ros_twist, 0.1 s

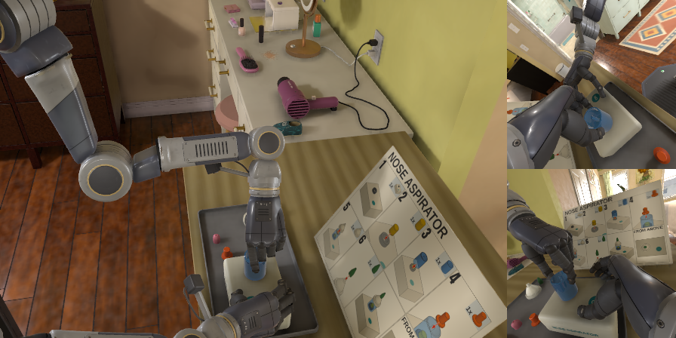R 440 -16 88, 22 79 -57, 97 -14 20, 70, tips 14 4 124, 21 90 125, 4 89 125, -12 89 122, -21 82 110. L 444 46 114, 1 0 -100, 20 98 0, 25, tips 20 -19 125, 15 -72 125, 7 -45 62, -10 -43 56, -22 -42 51. Base. Camera 311 -559 861, 16 75 -64, 98 -19 1

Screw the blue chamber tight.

right_twist: {linear: {x: 0.000, y: 0.000, z: 0.000}, angular: {x: 0.00, y: 0.00, z: 0.00}}
right_gripper: {position: 0.070}
right_thumb: {thumb_x: 0.000, thumb_y: 0.000, thumb_z: 0.000}
right_index: {index_x: 0.000, index_y: 0.000, index_z: 0.000}
right_middle: {middle_x: 0.000, middle_y: 0.000, middle_z: 0.000}
right_ring: {ring_x: 0.000, ring_y: 0.000, ring_z: 0.000}
right_little: {little_x: 0.000, little_y: 0.000, little_z: 0.000}
left_twist: {linear: {x: 0.000, y: 0.000, z: 0.000}, angular: {x: 0.00, y: 0.00, z: 0.00}}
left_gripper: {position: 0.010}
left_thumb: {thumb_x: 0.000, thumb_y: 0.000, thumb_z: 0.000}
left_index: {index_x: 0.000, index_y: 0.000, index_z: 0.000}
left_middle: {middle_x: 0.000, middle_y: 0.000, middle_z: 0.000}
left_ring: {ring_x: 0.000, ring_y: 0.000, ring_z: 0.000}
left_little: {little_x: 0.000, little_y: 0.000, little_z: 0.000}
cmd_vel: {linear: {x: 0.000, y: 0.000}, angular: {z: 0.00}}
